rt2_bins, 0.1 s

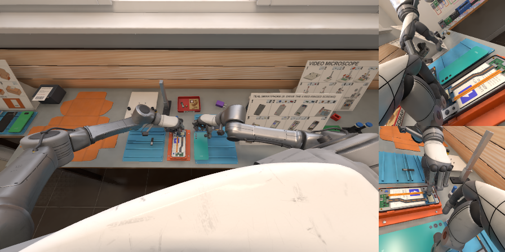R 419 -185 80, -14 22 -97, 85 53 0, 25, tips 15 22 123, 17 80 124, 7 47 80, -11 44 71. L 479 -78 38, -10 -29 -95, 30 91 -31, 0, tips 23 -48 87, 18 -53 135, 6 -47 80, -11 -44 71. Base. Head -18 60. Camera 118 -23 744, 47 -15 -87, -31 -95 0

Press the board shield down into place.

0 130 135 128 128 128 121 166 128 127 129 128 129 129 128 128 128 128 128 128 129 138 134 128 128 128 255 128 128 128 128 128 128 128 128 128 128 128 128 128 128 128 128 128
